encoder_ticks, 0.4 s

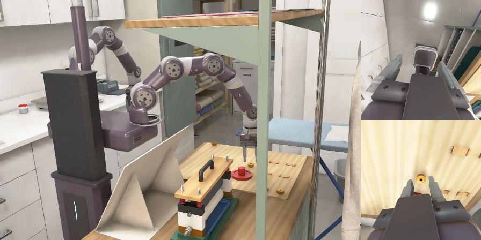R joints 52 49 27 73 1 31 -72, 344 -548 48, 1 0 -100, 34 -94 1, 41. L joints -8 22 27 96 0 36 8, 444 134 178, 0 0 -100, 0 -100 0, 94. Torso joints 772. Base. Camera -1117 -1024 693, 83 47 -28, 48 -88 -5
2638,2607,2352,2873,2054,2401,1228,41,1958,2295,2354,3139,2048,2453,2138,94,772,0,0,2048

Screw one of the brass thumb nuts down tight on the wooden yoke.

2638,2642,2354,2850,2054,2386,1227,41,1958,2295,2354,3139,2048,2453,2138,94,772,0,0,2048
